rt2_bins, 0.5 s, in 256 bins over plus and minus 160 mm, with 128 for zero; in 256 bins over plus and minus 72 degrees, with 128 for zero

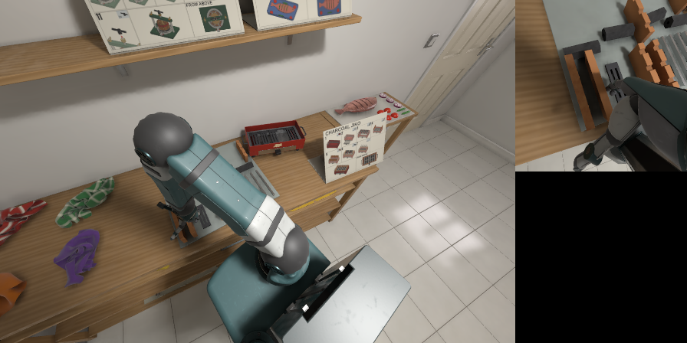R 429 197 87, -10 61 -78, 43 -69 -59, 96, tips 15 -27 114, 21 121 115, 4 122 116. Base. Head -38 53. Camera -2 127 896, 47 -37 -80, -62 -79 0

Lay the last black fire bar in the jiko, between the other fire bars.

0 128 115 115 128 128 124 0 128 128 128 128 128 128 128 128 128 128 128 128 128 128
